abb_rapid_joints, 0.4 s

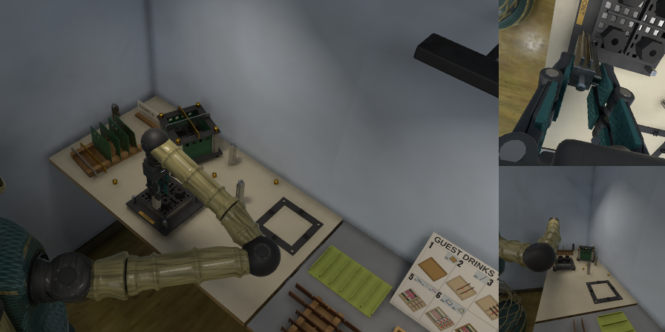R joints 116 86 84 133 -75 -103 1, 470 -409 1001, 1 0 -100, 74 -67 1, 27. Torso joints 535. Base. Camera -675 -596 2332, 69 -7 -72, -2 -100 8
MoveAbsJ [116.3,85.7,84.1,133.3,-74.8,-103.2,1.3], vmax, fine, tool0;
g_MoveTo 27.3;
Set_torso [535.3];
Set_base [0.0,0.0,0.0];

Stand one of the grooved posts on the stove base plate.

MoveAbsJ [114.9,92.0,81.4,135.4,-79.0,-102.4,-3.9], vmax, fine, tool0;
g_MoveTo 0.0;
